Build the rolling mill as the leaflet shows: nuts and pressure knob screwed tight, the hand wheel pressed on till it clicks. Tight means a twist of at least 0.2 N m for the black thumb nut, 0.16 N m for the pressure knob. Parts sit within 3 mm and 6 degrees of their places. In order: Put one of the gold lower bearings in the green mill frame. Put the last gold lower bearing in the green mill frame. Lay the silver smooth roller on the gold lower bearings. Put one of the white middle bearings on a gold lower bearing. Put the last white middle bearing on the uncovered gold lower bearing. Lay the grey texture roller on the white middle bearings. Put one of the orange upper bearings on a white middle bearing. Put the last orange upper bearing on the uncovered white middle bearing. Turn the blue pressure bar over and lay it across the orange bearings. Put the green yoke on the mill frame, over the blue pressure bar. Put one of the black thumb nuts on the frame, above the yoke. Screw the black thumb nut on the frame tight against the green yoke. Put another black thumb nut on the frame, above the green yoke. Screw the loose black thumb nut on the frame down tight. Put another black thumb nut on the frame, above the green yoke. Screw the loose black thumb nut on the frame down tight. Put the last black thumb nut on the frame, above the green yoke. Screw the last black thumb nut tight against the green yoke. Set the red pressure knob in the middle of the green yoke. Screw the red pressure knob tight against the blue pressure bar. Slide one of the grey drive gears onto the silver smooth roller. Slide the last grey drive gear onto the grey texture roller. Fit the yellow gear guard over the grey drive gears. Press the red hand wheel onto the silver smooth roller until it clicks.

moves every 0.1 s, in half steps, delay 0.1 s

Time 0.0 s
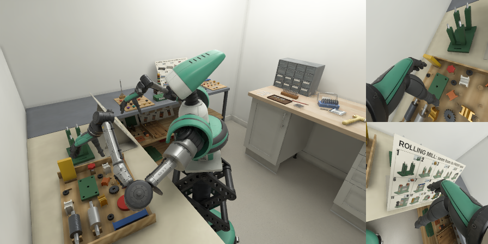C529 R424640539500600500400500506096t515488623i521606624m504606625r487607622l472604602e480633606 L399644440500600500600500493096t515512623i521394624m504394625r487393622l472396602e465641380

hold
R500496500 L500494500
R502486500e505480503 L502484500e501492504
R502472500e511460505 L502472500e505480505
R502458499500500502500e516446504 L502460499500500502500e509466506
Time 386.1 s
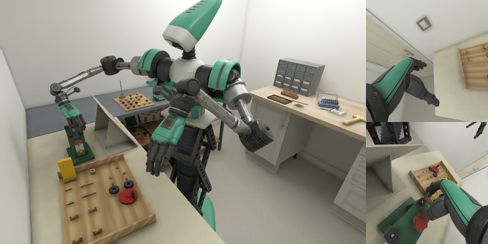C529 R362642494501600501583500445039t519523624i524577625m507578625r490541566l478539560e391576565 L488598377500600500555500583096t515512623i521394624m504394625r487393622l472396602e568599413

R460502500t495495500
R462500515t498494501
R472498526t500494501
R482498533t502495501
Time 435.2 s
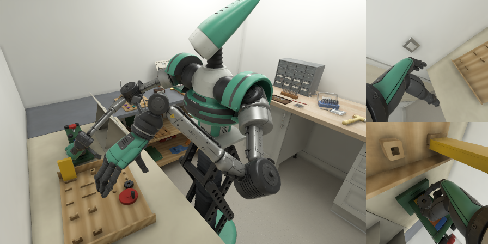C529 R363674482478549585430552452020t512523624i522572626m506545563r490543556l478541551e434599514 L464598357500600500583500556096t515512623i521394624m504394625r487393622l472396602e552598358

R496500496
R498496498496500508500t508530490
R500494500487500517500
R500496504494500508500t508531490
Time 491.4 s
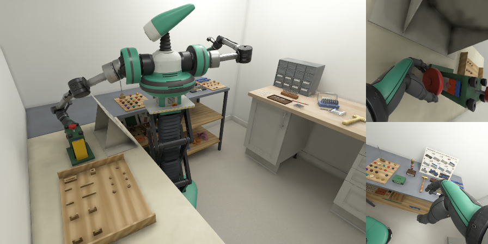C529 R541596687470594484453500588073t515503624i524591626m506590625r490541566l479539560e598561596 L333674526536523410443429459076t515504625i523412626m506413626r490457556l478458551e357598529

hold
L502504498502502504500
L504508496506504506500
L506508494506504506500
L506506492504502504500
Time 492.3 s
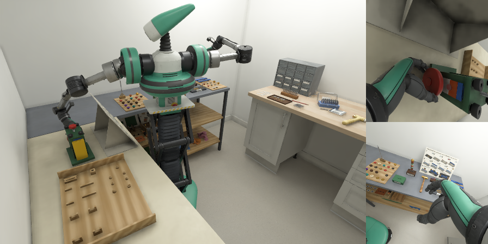C529 R541596687470594484453500588073t515503624i524591626m506590625r490541566l479539560e598561596 L335676524532529410445428458076t515504625i523412626m506413626r490457556l478458551e357595524

L504500494
hold
hold
L498498498504500494500
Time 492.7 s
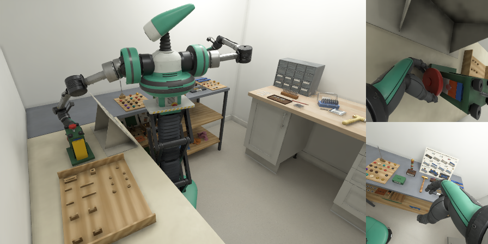C529 R541596687470594484453500588073t515503624i524591626m506590625r490541566l479539560e598561595 L335676524532529410445428457076t514504625i523412626m506413626r490457556l478458551e357594523

L496498500506500492500
L498502500500500500500t504465500i498518499
L500502502494500508500
L502500502492500510500
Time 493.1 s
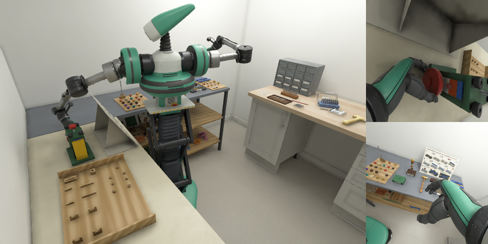C529 R541596687470594484453500588073t515503624i524591626m506590625r490541566l479539560e598561596 L335676524533529410444430457076t515504625i523412626m506413626r490457556l478458551e357595524

L502500502
L502498502504500496500
L502496502508500488500
L500496500504500494500
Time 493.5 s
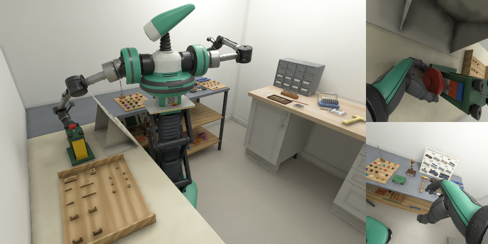C529 R541596687470594484453500588073t515503624i524591626m506590625r490541566l479539560e598561596 L335676524532529410444429457076t516504625i522412626m506413626r490457556l478458551e357594524

L500498500496500506500t500465500
L498496498494500510500
L498498498496500506500
L498500498502500496500
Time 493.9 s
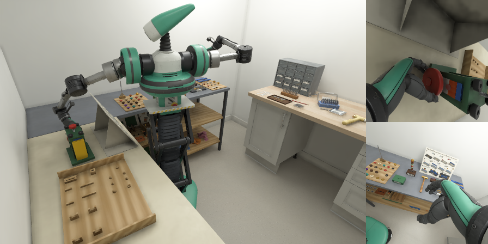C529 R541596687470594484453500588073t515503624i524591626m506590625r490541566l479539560e598561596 L335676524532528409446427458076t515504625i522412626m506413626r490457556l478458551e357594523

L500500500508500488500
L502500498504500494500
L504500496498500504500
L504500496
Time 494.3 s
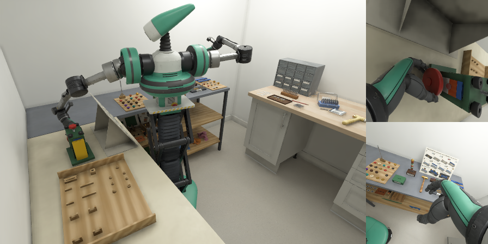C529 R541596687470594484453500588073t515503624i524591626m506590625r490541566l479539560e598561596 L335676524533529410443430457076t515504625i522412626m506413626r490457556l478458551e357595524

L504500498498500502500
hold
hold
L498500500502500498500e498500508
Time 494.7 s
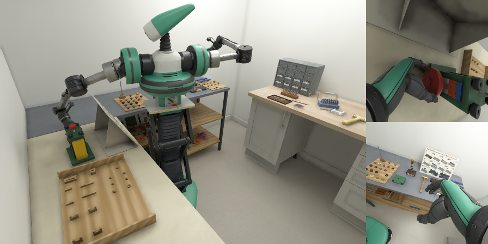C529 R541596687470594484453500588073t515503624i524591626m506590625r490541566l479539560e598561595 L335676523532529410444428458076t514504625i522412626m506413626r490457556l478458551e357594523

L494500502502500496500
L496500502498500502500
L500502502494500510500
L500502502
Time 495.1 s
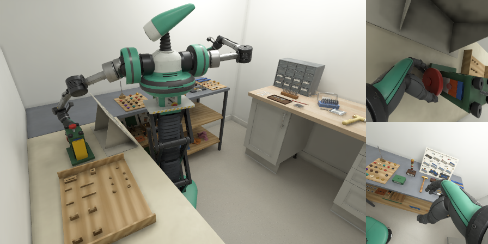C529 R541596687470594484453500588073t515503624i524591626m506590625r490541566l479539560e598561596 L335676524532528410445428458076t514504625i522412626m506413626r490457556l478458551e357594525

L502502502
L504500504504500494500
L504498502508500490500
L502496502508500490500
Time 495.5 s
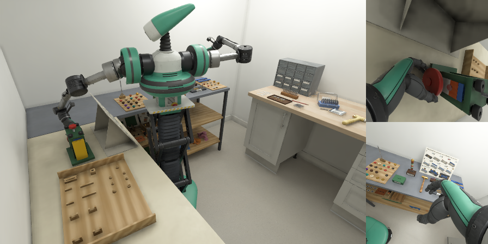C529 R541596687470594484453500588073t515503624i524591626m506590625r490541566l479539560e598561596 L335677524532529410445428458076t514504625i522412626m506413626r490457556l478458551e357594524

L502496500504500494500
L502496502498500502500
L502496500494500508500
L500496500492500510500
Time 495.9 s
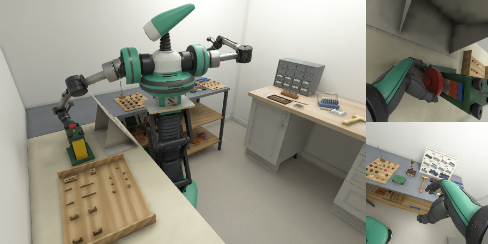C529 R541596687470594484453500588073t515503624i524591626m506590625r490541566l479539560e598561596 L335676524532529410444430457076t514504625i522412626m506413626r490457556l478458551e357594525

L498496498492500508500
L496496498498500502500
L496496498504500496500
L498498498508500490500
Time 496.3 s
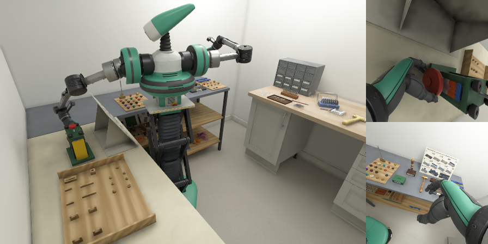C529 R541596687470594484453500588073t515503624i524591626m506590625r490541566l479539560e598561596 L335676524531528409446427459076t514504625i522412626m506413626r490457556l478458551e356593524

L498500498508500488500
L498502498504500494500
L500504500498500502500
L504502498496500506500
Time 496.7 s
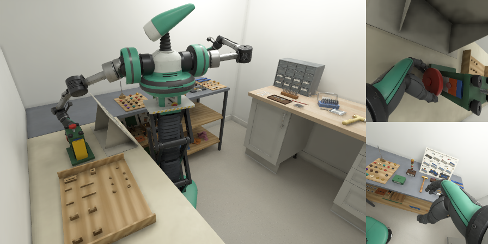C529 R541596687470594484453500588073t515503624i524591626m506590625r490541566l479539560e598561596 L334676524533530410442431456076t514504625i522412626m506413626r490457556l478458551e357594525

L508500496496500506500
L506498496
hold
hold
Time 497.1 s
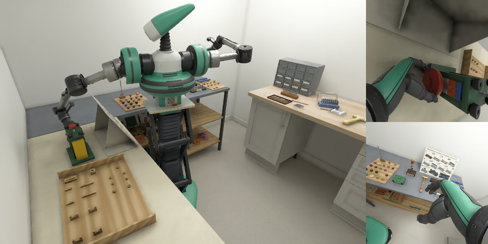C529 R541596687470594484453500588073t515503624i524591626m506590625r490541566l479539560e598561595 L335676523532528410445428458076t514504625i522412626m506413626r490457556l478458551e356593524

hold
L504500496
L508500490
L508500488
L508500490
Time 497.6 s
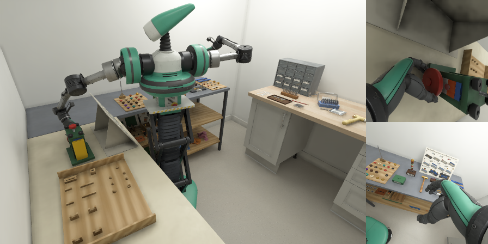C529 R541596687470594484453500588073t515503624i524591626m506590625r490541566l479539560e598561595 L336676522532528410444428458076t514504625i522412626m506413626r490457556l478458551e356592523

L506500492
L506500492
hold
hold
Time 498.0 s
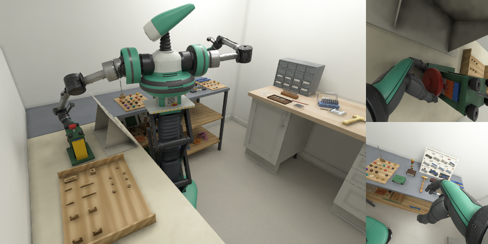C529 R541596687470594484453500588073t515503624i524591626m506590625r490541566l479539560e598561595 L337676521532528410444428458076t514504625i522412626m506413626r490457556l478458551e356591522

hold
L502500496
hold
L500500500
L498500502t504465500i500517499
L496500506
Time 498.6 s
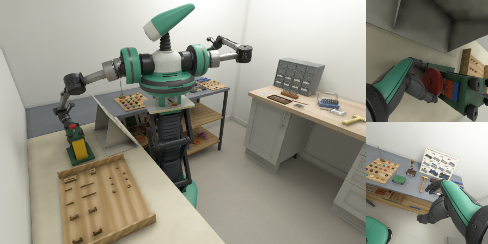C529 R541596687470594484453500588073t515503624i524591626m506590625r490541566l479539560e598561596 L337676521532528409444428458076t513504625i522412626m506413626r490457556l478458551e356591522

L494500508
hold
hold
L498498506
